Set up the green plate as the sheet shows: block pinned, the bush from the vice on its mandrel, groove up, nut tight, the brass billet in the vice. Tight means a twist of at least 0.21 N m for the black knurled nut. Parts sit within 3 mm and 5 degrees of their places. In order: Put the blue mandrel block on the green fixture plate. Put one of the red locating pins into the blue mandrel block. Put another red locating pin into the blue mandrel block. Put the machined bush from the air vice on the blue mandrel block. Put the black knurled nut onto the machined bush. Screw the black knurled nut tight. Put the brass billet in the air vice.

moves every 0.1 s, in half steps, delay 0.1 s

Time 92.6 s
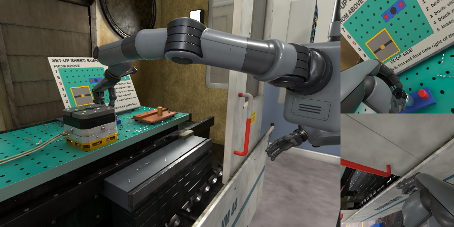C515 R623596455443508418435556551096t517487622i529606623m506607625r482607621e723556417 L431549453500600499592499461019t517471623i525435624m506436624r487458557e509490375

L500498500500410500500t501501500
L500500502498392500500t500501500i500498500m500498500
L502500502498386500500t500501500
L503502504498396500500i500499500
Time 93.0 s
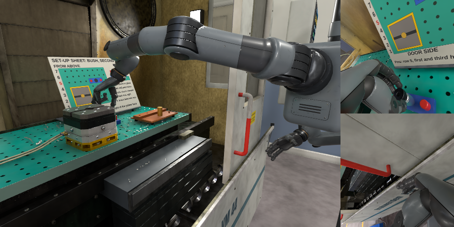C515 R624596455443508418435556551096t517487622i529606623m506607625r482607621e722556417 L431549453500600499598500522024t517474623i525433624m506434624r487458557e508487387

L498502502498412500500
L500504502498444500500
Lt501499499
L502500498m500499500r500500501
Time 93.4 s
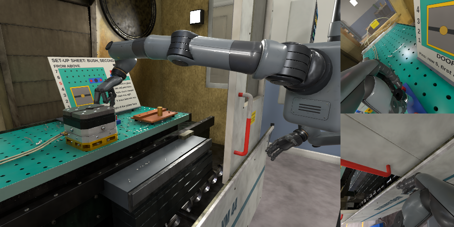C515 R623596455443508418435557551096t517487622i529606623m506607625r482607621e723556417 L431548454499600499565501576026t517475623i525432624m506433624r487458557e510492409

hold
Lr500501502
Lt499500501
Lt499503501i500503500m500504500r500502509
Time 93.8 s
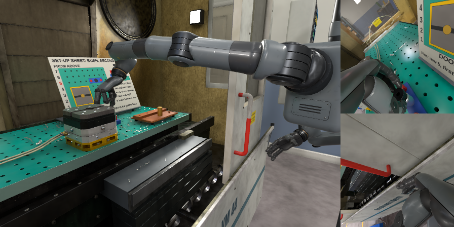C515 R624596455443508418435556551096t517487622i529606623m506607625r482607621e722556417 L431548453499600498565502576026t518474623i525432624m506432624r487458558e510492410

L500500500t500499500i500501500m500502500r500501508
L500500500500500498500t500492498i500504499m500504499r500500503
L500500500500502498500t501485497i499507499m500506498r500500497
L500500500500510500500t501485497i499507499m500506498r500500497
